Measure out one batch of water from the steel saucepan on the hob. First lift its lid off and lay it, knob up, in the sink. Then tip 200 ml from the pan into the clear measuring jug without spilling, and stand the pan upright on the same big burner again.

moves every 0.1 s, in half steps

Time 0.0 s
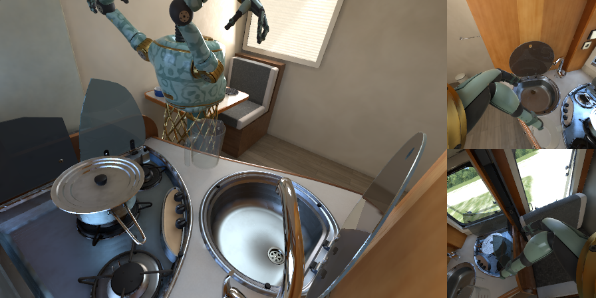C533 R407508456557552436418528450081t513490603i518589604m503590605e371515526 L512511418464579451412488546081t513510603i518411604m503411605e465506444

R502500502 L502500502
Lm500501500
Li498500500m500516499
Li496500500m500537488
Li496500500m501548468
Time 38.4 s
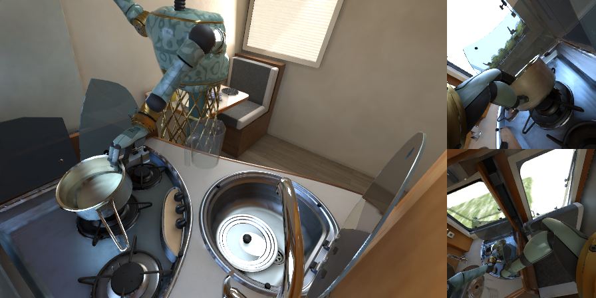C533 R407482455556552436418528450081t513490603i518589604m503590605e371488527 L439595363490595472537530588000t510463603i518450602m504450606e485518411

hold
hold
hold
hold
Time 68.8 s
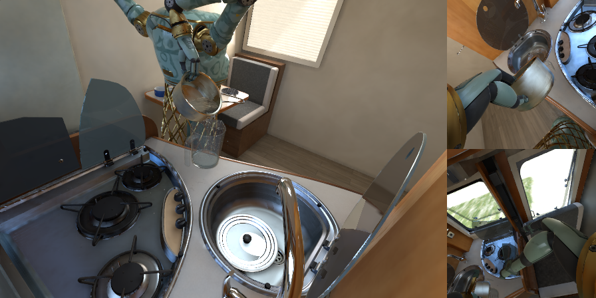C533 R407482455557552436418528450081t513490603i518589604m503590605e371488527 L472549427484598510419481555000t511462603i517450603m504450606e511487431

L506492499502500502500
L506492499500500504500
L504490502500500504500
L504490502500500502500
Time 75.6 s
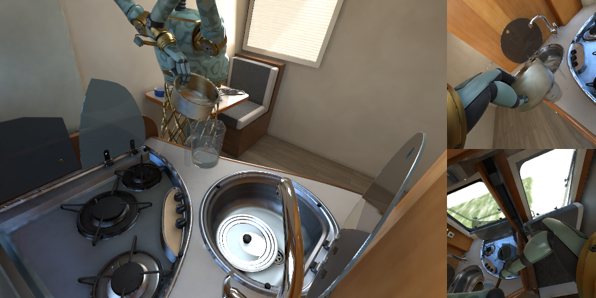C533 R407482456557552436418528450081t513490603i518589604m503590605e371488527 L466555432515598490419518555000t510463603i517450602m504450606e478482434

hold
hold
hold
hold
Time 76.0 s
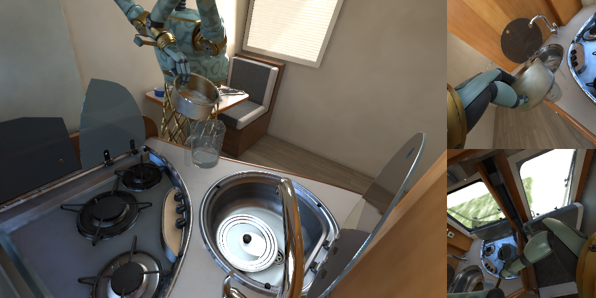C533 R407482455557552436418528450081t513490603i518589604m503590605e371488527 L466555432515598490419518555000t510463603i517450602m504450606e478482434

hold
hold
hold
hold
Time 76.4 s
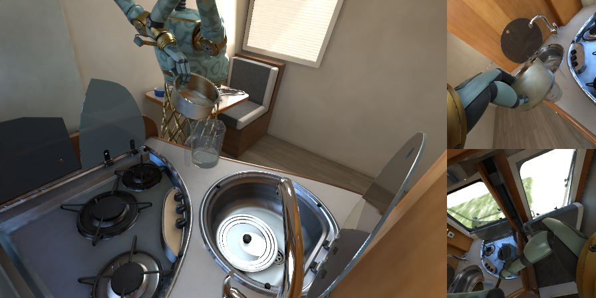C533 R407482456557552436418528450081t513490603i518589604m503590605e371488527 L466555432515598490419518555000t510463603i517450602m504450606e478482434

hold
hold
L502496500
L502496498
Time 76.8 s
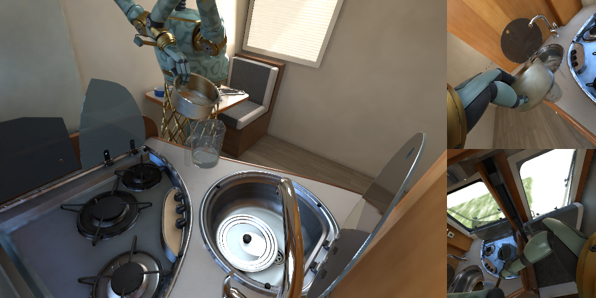C533 R407482456557552436418528450081t513490603i518589604m503590605e371488527 L466555431515598490419518555000t510463603i517450602m504450606e478482433

L500496496500502498500
L499494492500504496500
L499492490498504496500
L499492488498506496500
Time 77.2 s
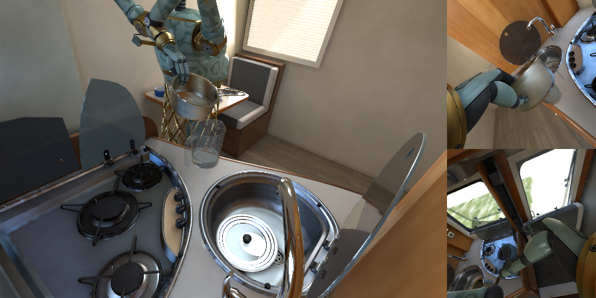C533 R407482455557552436418528450081t513490603i518589604m503590605e371488527 L466555429515598491420518558000t510463603i517450602m504450606e479482433

L496492484496506496500
L496492480496508496500
L494492479496510496500
L493492477495512494500
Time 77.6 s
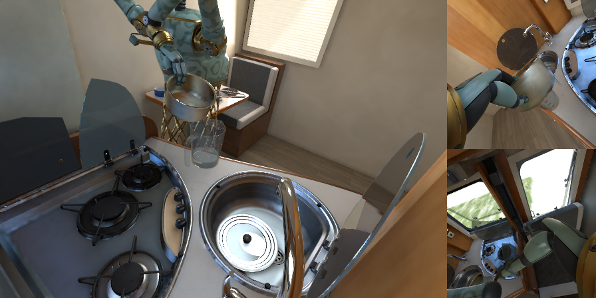C533 R407482455557552436418528450081t513490603i518589604m503590605e371488527 L464554424515598488425519563000t510463603i517450602m504450606e481482432

L493492475495512494500
L493492471493514495500
L492492467491518493500
L494492464491520493500
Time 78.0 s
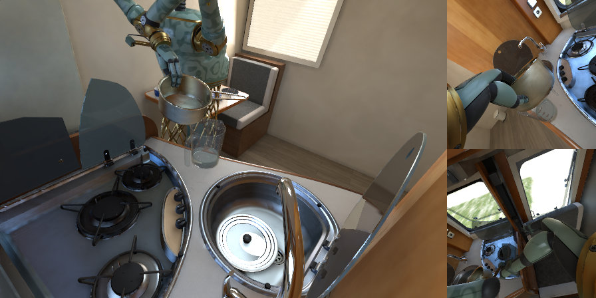C533 R407482455557552436418528450081t513490603i518589604m503590605e371488527 L462553416517597483433524571000t510463603i517450602m504451606e481483431

L492490463491522493500
L492492461491524493500
L493492456491526495500
L495494454494528497500
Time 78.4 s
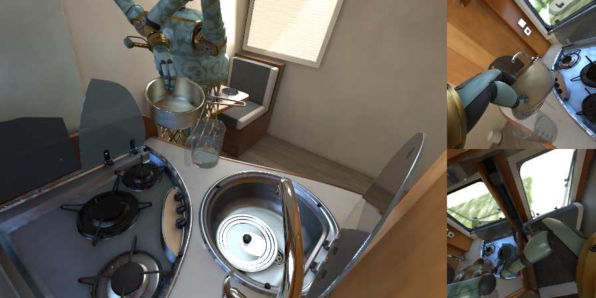C533 R407482455557552436418528450081t513490603i518589604m503590605e371488527 L460552406516596476448529581000t510463603i517450602m504450606e484484429

L493494452496530498500
L492496449496532498500
L490498447496534498500
L488502447496534500500
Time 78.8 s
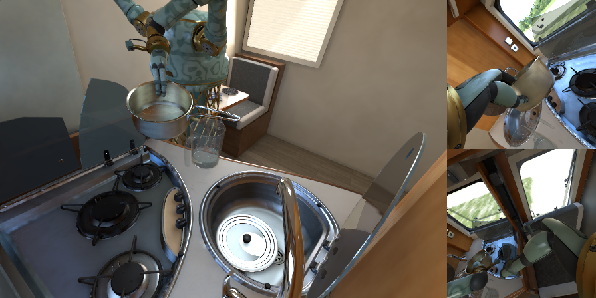C533 R407482455557552436418528450081t513490603i518589604m503590605e371488527 L458553393511596473470529591000t510463603i517450602m504451606e492486426

L486506447496534500500
L486512447494536501500
L484518447494536501500
L483524452496534500500
